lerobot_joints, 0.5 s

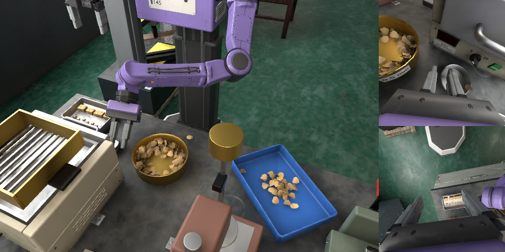R joints 141 39 59 111 97 99 -152, 429 -133 246, 0 0 -100, 0 100 0, 94. L joints 49 18 119 86 -23 91 48, 666 84 25, 76 14 -63, 27 -96 10, 26. Torso joints 737. Camera 1101 538 668, -64 -32 -70, -42 91 -3
{"right_j1.pos": 140.7, "right_j2.pos": 38.5, "right_j3.pos": 59.1, "right_j4.pos": 110.7, "right_j5.pos": 96.7, "right_j6.pos": 99.0, "right_j7.pos": -151.6, "right_grip.pos": 100, "left_j1.pos": 49.5, "left_j2.pos": 18.4, "left_j3.pos": 118.7, "left_j4.pos": 85.7, "left_j5.pos": -22.7, "left_j6.pos": 91.1, "left_j7.pos": 48.4, "left_grip.pos": 28, "t1.pos": 737.5}

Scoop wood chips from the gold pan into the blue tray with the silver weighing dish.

{"right_j1.pos": 140.7, "right_j2.pos": 38.5, "right_j3.pos": 59.1, "right_j4.pos": 110.7, "right_j5.pos": 96.7, "right_j6.pos": 99.0, "right_j7.pos": -151.5, "right_grip.pos": 100, "left_j1.pos": 52.4, "left_j2.pos": 19.5, "left_j3.pos": 118.8, "left_j4.pos": 89.0, "left_j5.pos": -21.2, "left_j6.pos": 96.2, "left_j7.pos": 45.4, "left_grip.pos": 28, "t1.pos": 737.6}
